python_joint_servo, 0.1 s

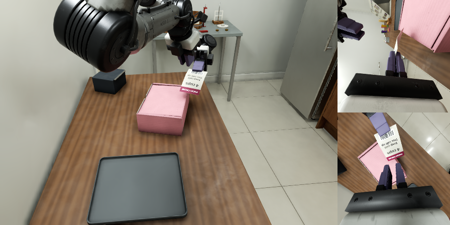R joints -36 22 -63 124 -27 -66 10, 13 8 1099, 23 33 -92, 82 -58 0, 13. L joints -33 12 -8 89 81 -88 -38, 64 113 1010, -29 -93 -24, 10 22 -97, 0. Torso joints 733. Base. Camera -45 -725 1401, -1 82 -58, 100 0 -1
right.servo_j([-0.629, 0.377, -1.108, 2.162, -0.469, -1.144, 0.172])
right.gripper.move(0.013)
left.servo_j([-0.568, 0.216, -0.143, 1.547, 1.419, -1.539, -0.660])
left.gripper.move(0.000)
torso.move(0.733)
base.move(0.000, 0.000, 0.000)

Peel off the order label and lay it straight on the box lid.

right.servo_j([-0.629, 0.378, -1.108, 2.162, -0.469, -1.144, 0.172])
base.move(0.000, -0.001, 0.050)
